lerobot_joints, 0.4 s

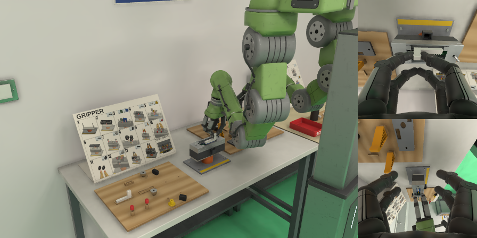R joints 21 -25 57 82 140 159 -70, 416 -206 190, 6 45 -89, -99 13 0, 71, tips 18 -44 146, 18 44 146, -18 44 146, -18 -43 146. L joints -32 -8 33 91 125 135 63, 440 -4 147, 18 -2 -98, 12 99 1, 8, tips 18 11 146, 18 -13 146, -18 -5 145, -18 5 145. Torso joints 814. Base. Camera -383 977 762, 67 -63 -40, -69 -72 -2
{"right_j1.pos": 20.9, "right_j2.pos": -25.4, "right_j3.pos": 57.3, "right_j4.pos": 81.9, "right_j5.pos": 140.1, "right_j6.pos": 159.3, "right_j7.pos": -70.2, "right_grip.pos": 57, "right_thumb_x.pos": 18.4, "right_thumb_y.pos": -43.7, "right_thumb_z.pos": 146.0, "right_index_x.pos": 18.4, "right_index_y.pos": 43.7, "right_index_z.pos": 146.1, "right_middle_x.pos": -18.4, "right_middle_y.pos": 43.8, "right_middle_z.pos": 146.4, "right_ring_x.pos": -18.4, "right_ring_y.pos": -43.5, "right_ring_z.pos": 146.4, "left_j1.pos": -32.1, "left_j2.pos": -8.2, "left_j3.pos": 32.6, "left_j4.pos": 91.2, "left_j5.pos": 125.0, "left_j6.pos": 134.6, "left_j7.pos": 63.1, "left_grip.pos": 6, "left_thumb_x.pos": 18.3, "left_thumb_y.pos": 11.2, "left_thumb_z.pos": 146.3, "left_index_x.pos": 18.4, "left_index_y.pos": -12.9, "left_index_z.pos": 146.1, "left_middle_x.pos": -18.4, "left_middle_y.pos": -5.0, "left_middle_z.pos": 145.3, "left_ring_x.pos": -18.4, "left_ring_y.pos": 5.4, "left_ring_z.pos": 145.2, "t1.pos": 813.8, "forward.pos": 0.0, "left.pos": 0.0, "turn_left.pos": 0.0}

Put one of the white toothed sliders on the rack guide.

{"right_j1.pos": 20.9, "right_j2.pos": -25.4, "right_j3.pos": 57.3, "right_j4.pos": 81.9, "right_j5.pos": 140.1, "right_j6.pos": 159.3, "right_j7.pos": -70.3, "right_grip.pos": 57, "right_thumb_x.pos": 18.4, "right_thumb_y.pos": -43.9, "right_thumb_z.pos": 146.0, "right_index_x.pos": 18.4, "right_index_y.pos": 44.9, "right_index_z.pos": 146.1, "right_middle_x.pos": -18.4, "right_middle_y.pos": 44.9, "right_middle_z.pos": 146.5, "right_ring_x.pos": -18.4, "right_ring_y.pos": -43.8, "right_ring_z.pos": 146.4, "left_j1.pos": -32.3, "left_j2.pos": -8.1, "left_j3.pos": 30.6, "left_j4.pos": 91.6, "left_j5.pos": 126.8, "left_j6.pos": 131.4, "left_j7.pos": 65.8, "left_grip.pos": 0, "left_thumb_x.pos": 18.3, "left_thumb_y.pos": -4.3, "left_thumb_z.pos": 139.3, "left_index_x.pos": 18.4, "left_index_y.pos": 8.9, "left_index_z.pos": 135.6, "left_middle_x.pos": -18.4, "left_middle_y.pos": 14.6, "left_middle_z.pos": 134.5, "left_ring_x.pos": -18.4, "left_ring_y.pos": -14.1, "left_ring_z.pos": 134.5, "t1.pos": 813.9, "forward.pos": 0.0, "left.pos": 0.1, "turn_left.pos": 0.0}
